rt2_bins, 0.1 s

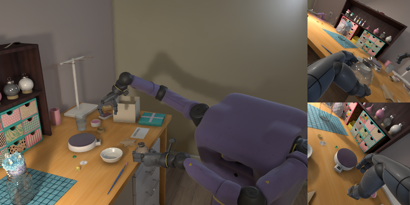R 512 -606 151, 0 0 -100, 85 -53 0, 52, tips 17 6 105, 26 74 106, 7 74 106. L 543 -298 63, -25 -93 -26, -97 25 0, 58, tips 17 -3 106, 26 -77 106, 7 -77 106. Camera 1178 470 682, -63 -69 -36, -74 67 0

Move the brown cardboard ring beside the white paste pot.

0 129 147 128 128 128 140 95 128 128 128 128 128 128 128 128 128 125 117 127 128 128 128 122 128 128 128 128 128 128 128 128 128
